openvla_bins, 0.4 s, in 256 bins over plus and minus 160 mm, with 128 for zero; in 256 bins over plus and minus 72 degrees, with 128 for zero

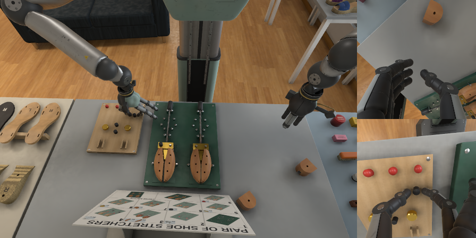R -204 -23 942, 2 57 82, 100 3 -5, 21, tips 0 -21 145, 23 102 129, 0 18 147, -23 103 129. L 405 10 756, 3 57 82, -68 62 -40, 15, tips 0 17 145, 23 -16 147, 0 -15 147, -23 -15 147. Base. Camera 775, -2 -57 -82

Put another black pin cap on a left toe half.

128 128 128 128 128 128 16 128 132 128 128 128 128 128 124 128 128 128 128 128 128 128 128 128 128 30 128 128 128 128 128 128 128 128 128 128 128 128 128 128 128
